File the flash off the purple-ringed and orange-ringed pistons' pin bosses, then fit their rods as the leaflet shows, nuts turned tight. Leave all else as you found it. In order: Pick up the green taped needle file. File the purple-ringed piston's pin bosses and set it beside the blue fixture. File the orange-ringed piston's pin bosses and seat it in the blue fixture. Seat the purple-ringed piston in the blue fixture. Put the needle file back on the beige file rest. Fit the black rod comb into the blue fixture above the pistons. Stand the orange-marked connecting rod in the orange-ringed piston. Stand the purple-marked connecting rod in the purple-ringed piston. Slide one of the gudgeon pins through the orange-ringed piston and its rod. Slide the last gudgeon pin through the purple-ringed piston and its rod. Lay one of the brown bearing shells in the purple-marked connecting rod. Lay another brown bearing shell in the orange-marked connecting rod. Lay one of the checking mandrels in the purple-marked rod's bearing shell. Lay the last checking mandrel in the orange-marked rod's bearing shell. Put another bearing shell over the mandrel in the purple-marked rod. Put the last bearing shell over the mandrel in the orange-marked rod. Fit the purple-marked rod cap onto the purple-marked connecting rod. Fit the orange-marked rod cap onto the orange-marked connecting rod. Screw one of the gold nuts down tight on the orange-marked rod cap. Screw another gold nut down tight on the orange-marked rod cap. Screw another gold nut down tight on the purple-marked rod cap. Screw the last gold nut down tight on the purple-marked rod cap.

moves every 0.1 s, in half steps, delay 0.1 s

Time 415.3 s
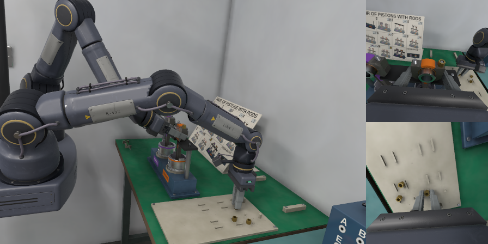C514 R556616447500600500481500598013e492523417 L505571485584542534537500407074e415479467

R498480502500498498500
R496448502500494498500
R493426505500478500500
R487426508500456502500
R483434512500442500500
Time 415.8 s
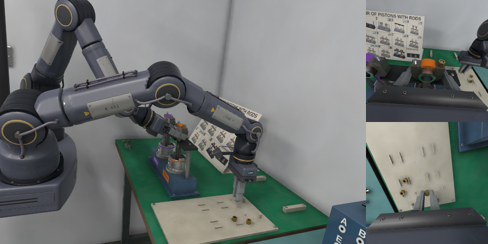C514 R555607448501600500473500596012e490517416 L505571485584542534537500407074e415479467

R482436514500436500500
R482438514500434500500
R482440514500434500500
R481440512500434500500
R482440514500434500500
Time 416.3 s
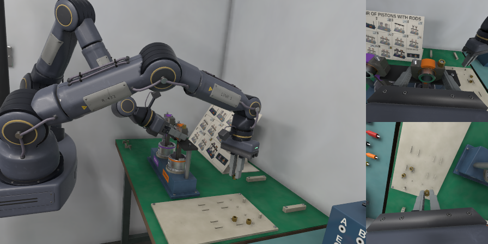C514 R551590451501600501423500564012e486507413 L506571485584542534537500407074e415479467

R482440516500432500500
R478444517498434500500
R474448519498434500500
R469452524500432500500
R465462527500434500500
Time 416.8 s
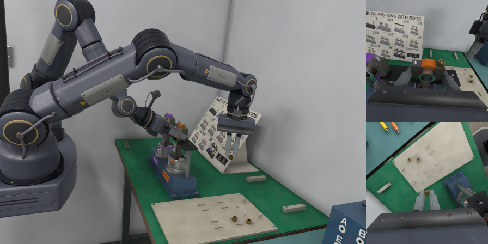C514 R546575455500600500400500506012e482500411 L506571485584542534537500407074e415479467

R461466529500434500500
R458470534500434502500
R454474538500434502500e494492499
R452476538500436500500
R452476536500434500500
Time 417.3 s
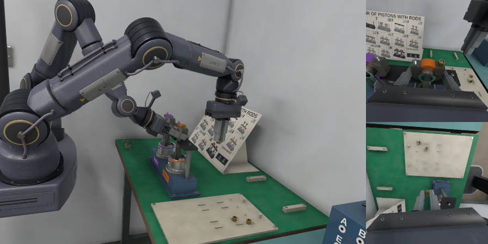C514 R535566464499600500416499445012e479496411 L506571485584542534537500407074e415479467

R452476536500434500500
R454478538500434500500
R452476538500432500500
R452476538500434500500
R452476538500436500500
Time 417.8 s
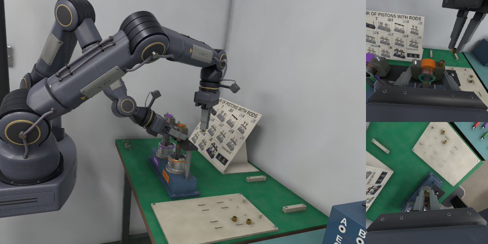C514 R523560474499600500466499406012e476492412 L506571485584542534537500407074e415479467

R452476536500434500500
R452474538502432500500
R452476538500432500500
R452478536500434500500
R452478538500434502500
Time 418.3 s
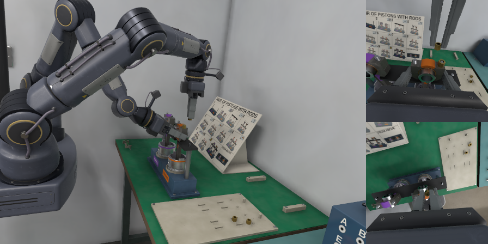C514 R511554484500600500528500404012e475490415 L506571485584542534537500407074e415479467

R460486531500444500500e504508516
R471504524500460500500
R481512512500476500500
R491508507
hold
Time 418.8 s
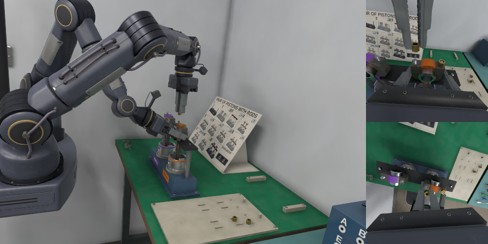C514 R502553491500600499567500426012e475492418 L506571485584542534537500407074e415479467

R496498500500500500500
hold
R498502500
R500506500502500500500
R500508500
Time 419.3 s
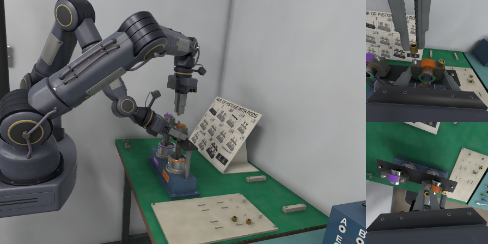C514 R501553491500600499568500426012e475492418 L506571485584542534537500407074e415479467

R498508500
R498510500
R498510500
R498510500
R498508500
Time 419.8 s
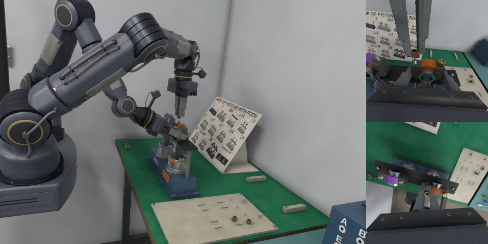C514 R502556491500600500568500426012e476493418 L506571485584542534537500407074e415479467

R498508500
R498510500
R496510499
R496510500
R498506500
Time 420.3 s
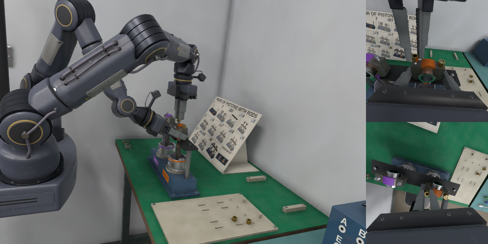C514 R502559491500600500567500426012e476493417 L506571485584542534537500407074e415479467

hold
R498498500
hold
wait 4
R496498499500546498500
R496498499500594498500
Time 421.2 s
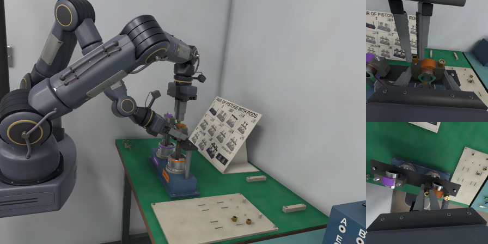C514 R502560491500600500565500424012e477494418 L506571485584542534537500407074e415479467

R496498500500612500500
R498498500498614500500
R498498500498612500500
R496498500500614500500
R496498500500614500500
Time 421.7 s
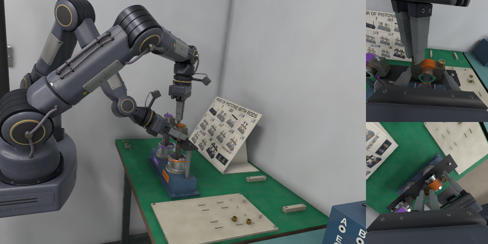C514 R502560491500600500466500406012e472489420 L506571485584542534537500407074e415479467

R496498500500614500500
R496498500500610500500
R498498500498610500500e487492512
R498498500498612500500
R498498500500614500500
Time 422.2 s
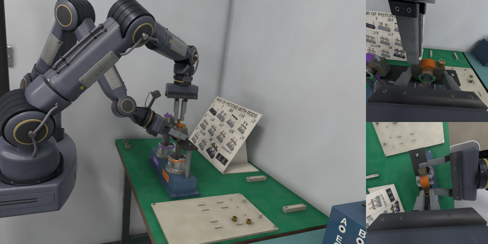C514 R502560491500600500401500485012e467484423 L506571485584542534537500407074e415479467

R498498500500614498500
R498498500500614498500
R498498500500614500500
R498498500500614500500
R498498500500612500500
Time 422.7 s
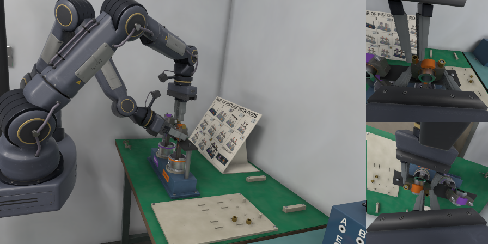C514 R502560491500600500440500580012e461481427 L506571485584542533537500407074e415479467

R498498500500612498500
R498498500500612498500
R498498500500614500500
R498498500500612500500
R498498500500614500500
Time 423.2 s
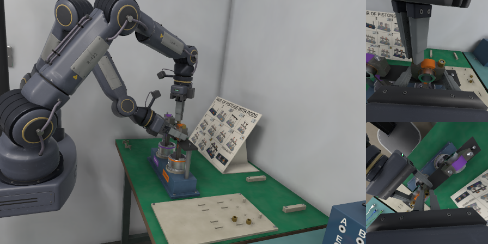C514 R502560491500600500541500591012e456479432 L506571485584542533537500407074e415479467

R498500498500614500500
R498500498500608500510
R498498498498576500508
R498498498498542500500
R498498500500518498500e502502500
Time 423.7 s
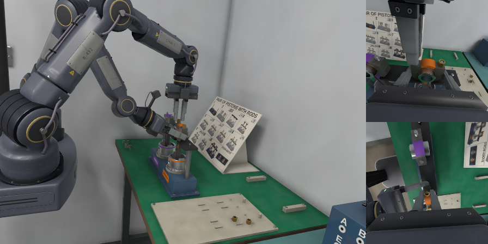C514 R502560491499600500597501526022e450478437 L506571485584542533537500407074e415479467

R498500500
R498500500500500500500
hold
hold
hold
R498498498500452500500
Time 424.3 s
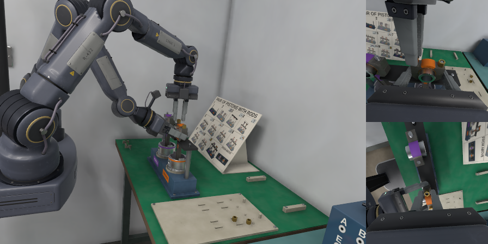C514 R502560491500600500598500522020e451478437 L506571485584542533537500407074e415479467

R498498498500404500500
R498498500500388500500
R498498500500386500500
R498498500500388500500
R498498498500388500500
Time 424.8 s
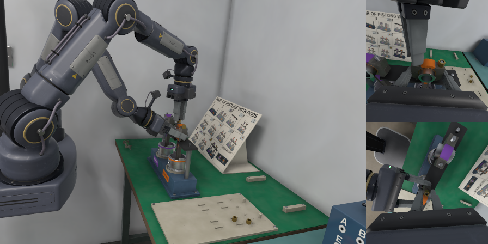C514 R502560491500600500554500584020e455479433 L506571485584542533537500407074e415479467

R498498500500386500500
R496498500500386500500
R496500500500388500500
R498500498500388500500
R498498498500386500500
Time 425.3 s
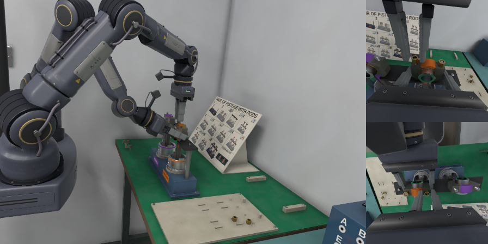C514 R502560491500600500452500588020e460481428 L506571485584542533537500407074e415479467

R498498500500388500500
R498500502500386500500
R498500500500386500500
R498498500500386500500
R496498500502388500500
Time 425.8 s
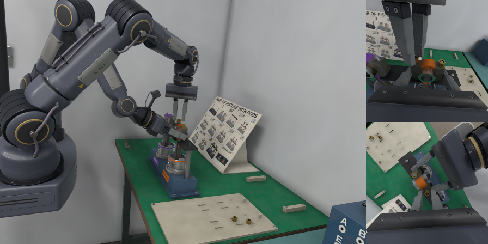C514 R502560491500600500400500500020e465484424 L506571485584542533537500407074e415479467

R496498500502388500500
R498500500500388500500e525520487
R498500500500386498500
R498498500500388498500
R496498500500386500500
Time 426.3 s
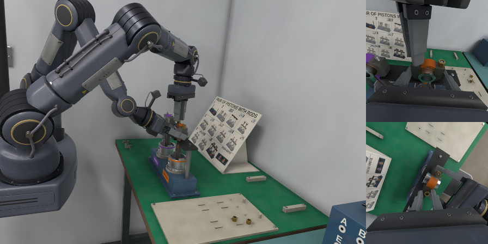C514 R502560491500600500451500413020e471488420 L506571485584542533537500407074e415479467

R498500500500388500500
R498498500500386500500
R496498500500392500480
R498498500500422500500
R498500500500456500500
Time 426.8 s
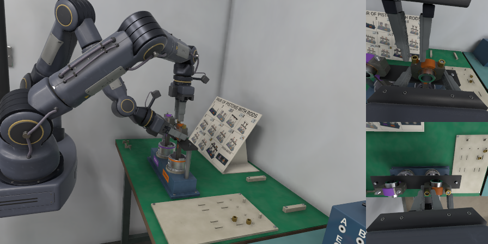C514 R502560491500600500552500414020e475492418 L506571485584542533537500407074e415479467

R498500500500482500500
hold
hold
hold
hold
R498500498500548500500
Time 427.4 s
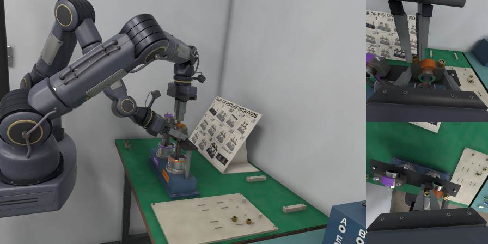C514 R502560491500600500568500427012e476493418 L506571485584542533537500407074e415479467

R498500498500596500500e491490505
R498500500500610500500
R498500500498612500500
R498500500498614500500
R498500500500614498500
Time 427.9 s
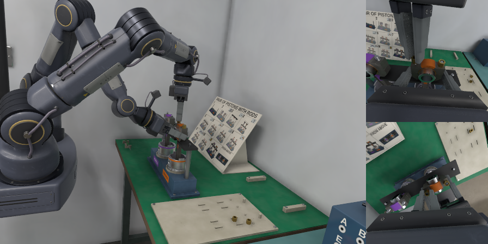C514 R502560491499600500486500401012e473490419 L506571485584542534537500407074e415479467

R498500500500612498500
R498500500500614500500
R498500500500614500500
R498500500498612500500
R498500500498614500500
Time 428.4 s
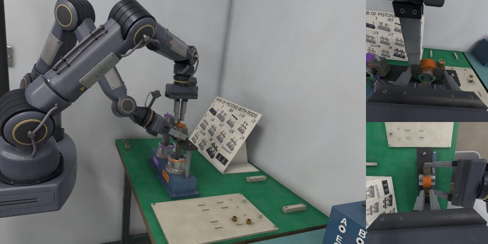C514 R502560491500600500407500464012e468485423 L506571485584542534537500407074e415479467

R498500500500614500500e487492512
R498500500500610500500
R498500500500612500500
R498500500500612498500
R498500500500616498500
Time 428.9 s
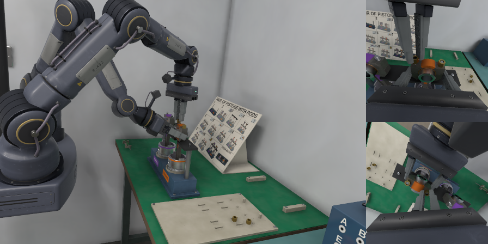C514 R502560491500600500424500565012e463482426 L506571485584542533537500407074e415479467

R498500500500612500500
R498500500500612500500
R498500500500612500500
R498500500500614500500
R498500500500614500500
